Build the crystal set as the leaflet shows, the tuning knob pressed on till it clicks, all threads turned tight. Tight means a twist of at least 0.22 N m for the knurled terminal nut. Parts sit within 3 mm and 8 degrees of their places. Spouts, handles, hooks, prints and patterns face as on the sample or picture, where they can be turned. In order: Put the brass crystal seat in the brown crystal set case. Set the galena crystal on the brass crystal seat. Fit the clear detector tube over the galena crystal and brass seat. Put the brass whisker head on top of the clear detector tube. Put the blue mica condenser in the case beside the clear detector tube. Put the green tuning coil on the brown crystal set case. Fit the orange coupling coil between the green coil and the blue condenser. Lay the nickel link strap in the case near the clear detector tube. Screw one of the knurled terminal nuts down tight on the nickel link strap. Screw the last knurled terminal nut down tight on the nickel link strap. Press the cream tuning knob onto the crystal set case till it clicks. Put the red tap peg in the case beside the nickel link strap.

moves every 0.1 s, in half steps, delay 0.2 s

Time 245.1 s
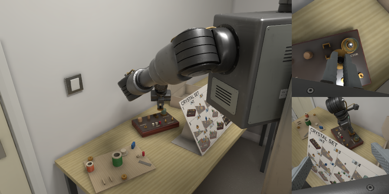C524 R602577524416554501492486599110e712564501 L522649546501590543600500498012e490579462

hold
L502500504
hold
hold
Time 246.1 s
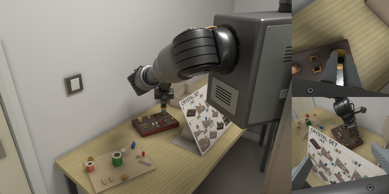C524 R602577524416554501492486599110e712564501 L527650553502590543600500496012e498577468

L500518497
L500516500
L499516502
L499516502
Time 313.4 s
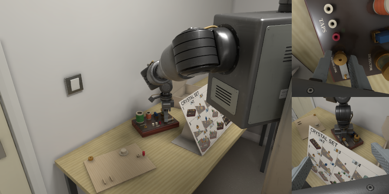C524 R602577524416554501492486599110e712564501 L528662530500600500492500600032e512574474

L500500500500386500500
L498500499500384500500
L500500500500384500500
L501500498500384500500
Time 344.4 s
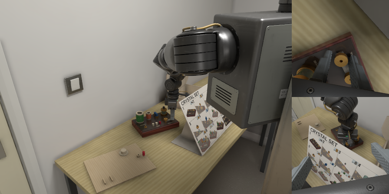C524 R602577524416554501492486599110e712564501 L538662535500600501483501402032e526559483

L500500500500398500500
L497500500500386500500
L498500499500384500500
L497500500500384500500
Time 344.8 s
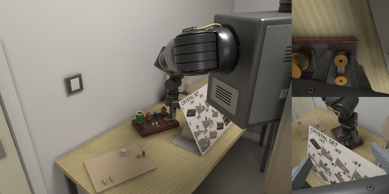C524 R602577524416554501492486599110e712564501 L539662535500600500540500408032e527562482

L500500500500386500500
L500500500500384500500
L500500500500386500500
L500500500500384500500
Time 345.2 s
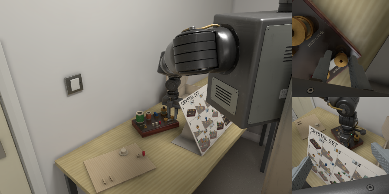C524 R602577524416554501492486599110e712564501 L538662535500600500590500456032e529565481

L500500500500384500500
L498500499500386500500
L498500499500386500500e486506495
L500500500501386498500
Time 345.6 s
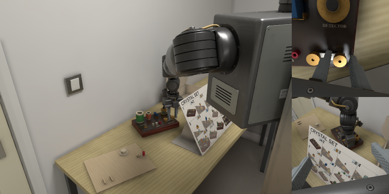C524 R602577524416554501492486599110e712564501 L538662535500600500590500545032e533566481

L498500499501384498500
L500500500500386500500
L498500499500384500500
L503498500500386500500
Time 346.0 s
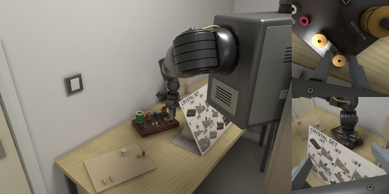C524 R602577524416554501492486599110e712564501 L538662535500600500540500592032e529568480

L498498499500384500500
L501500498500384500500
L498502499500386500500
L500500500501386498500
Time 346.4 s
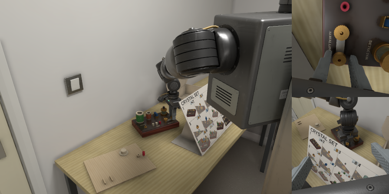C524 R602577524416554501492486599110e712564501 L538662535500600500461500592032e528569480

L500500500501388498500
L500500500500404500500
L500498500500428500488
L501500498500458500500
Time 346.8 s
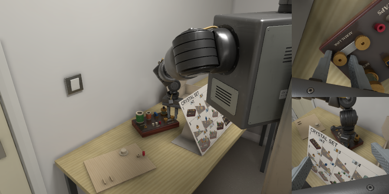C524 R602577524416554501492486599110e712564501 L538662535500600500404500528032e525572478

Le502496501
hold
hold
hold
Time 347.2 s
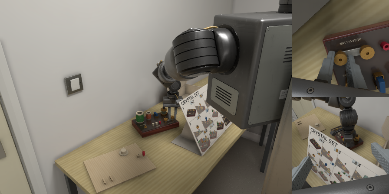C524 R602577524416554501492486599110e712564501 L538662535500600500400500503022e525572478

hold
hold
L500500500500524500500
L500500500500552500500
L500500500500584500500
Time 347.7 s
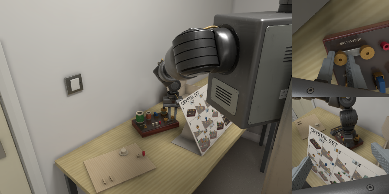C524 R602577524416554501492486599110e712564501 L538662535500600500400500503022e525572478

L498500499500602500500
L498500499500612500500
L498500499499614502500
L497500500499616502500
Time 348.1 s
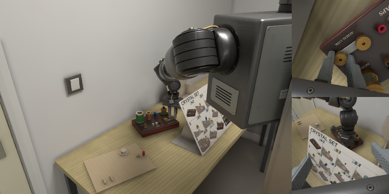C524 R602577524416554501492486599110e712564501 L539662535500600500420500560022e526570479

L497500500500616500500
L499500502502616501500
L499500502502616501500
L499500502502616501500
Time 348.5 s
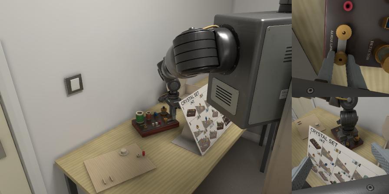C524 R603577524416554501492486599110e712564501 L539662534501600500487500599022e529568480

L498500503500616500500
L498500503502616501500
L498500503502616501500
L499500502502616501500
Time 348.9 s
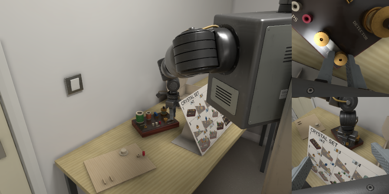C524 R602577524416554501492486599110e712564501 L539662534501600500555500584022e530567480

L500500503502614501500
L500500503502616501500
L500500503502616501500
L500500503500616500500
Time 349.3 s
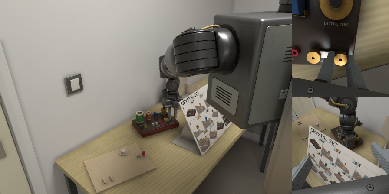C524 R602577524416554501492486599110e712564501 L538662534500600500600500508022e528566481

L500500503500616500500
L502500504502616501500
L503500502502616501500
L502500501500616500500
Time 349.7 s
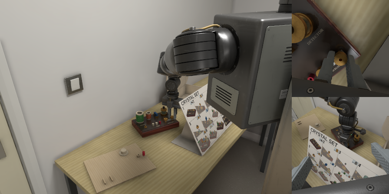C524 R602577524416554501492486599110e712564501 L538662534500600500581500441022e528564482

L502500501500612500500
L502500501500596500500
L503500500500572500510
L503500500500540500500
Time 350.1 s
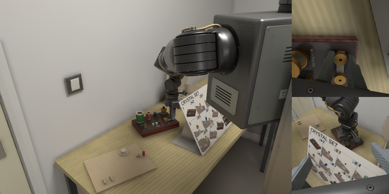C524 R602577524416554501492486599110e712564501 L538662534500600500514500401022e526560483

L503500500500510500500
L499498502502478501500
L500500500500450500500
L497500500500418500500
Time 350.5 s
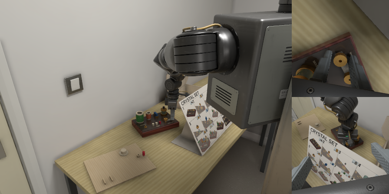C524 R602577524416554501492486599110e712564501 L539662535500600500482500402032e526559483

L498500499500396500500
L498498499500388500500
L501500498500386500500
L500500500500384500500
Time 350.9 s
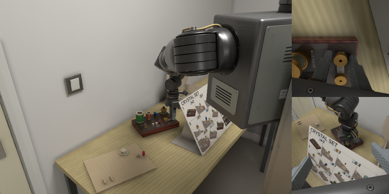C524 R602577524416554501492486599110e712564501 L538662535500600500531500405032e527561483

L500500500500384500500
L498500499500384500500
L500500500500384500500
L500500500500384500500
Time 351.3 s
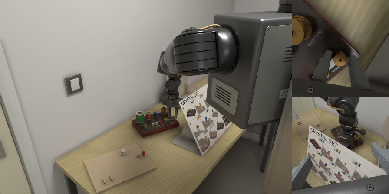C524 R602577524416554501492486599110e712564501 L538662535500600500590500456032e528564481

L500500500500386500500
L498500499500386500500
L498500499500386500500
L498500499500386500500
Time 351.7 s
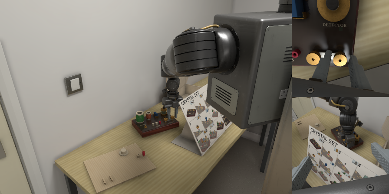C524 R602577524416554501492486599110e712564501 L538662535500600500594500535032e530566481

L500500500500384500500
L500500500500384500500
L500500500500384500500
L500500500500384500500
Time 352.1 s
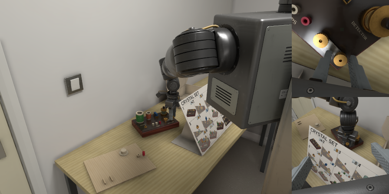C524 R602577524416554501492486599110e712564501 L538662534500600500540500592032e530567480

L500500500500386500500
L498500499500384500500
L498500499500384500500
L500498500500386500500
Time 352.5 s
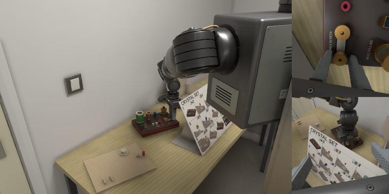C524 R602577524416554501492486599110e712564501 L538662535500600500462500592032e529568480

L503498500500390500500
L501500498500406500500
L498502499500426500488
L498500499500458500500
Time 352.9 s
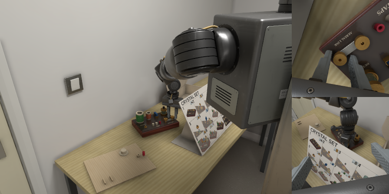C524 R602577524416554501492486599110e712564501 L538662535500600500407500537032e527570479

L500500500500484500500
hold
hold
L500498500500500500500
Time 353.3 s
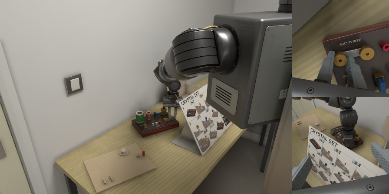C524 R602577524416554501492486599110e712564501 L538662534500600500400500503022e526571478

hold
hold
hold
L500498500502524501500
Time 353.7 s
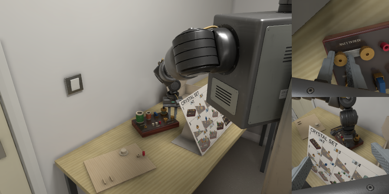C524 R602577524416554501492486599110e712564501 L538662534500600500400500503022e526571478

L500498500502552501500
L500498500500584500500
L500498500500602500500
L500498500500614500500
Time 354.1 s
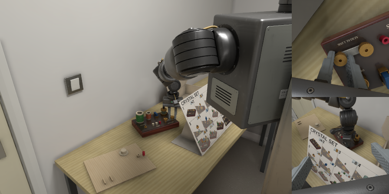C524 R602577524416554501492486599110e712564501 L538662534500600500406500534022e526571479

L500498500500616500500
L500498500500614500500
L500498500500614500500
L500498500502616501500
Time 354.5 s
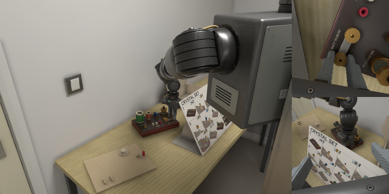C524 R602577524416554501492486599110e712564501 L538662534500600500450500586022e527570479

L500498500500616503500
L500498500500616503500
L500498500500616500500
L500498500500616500500
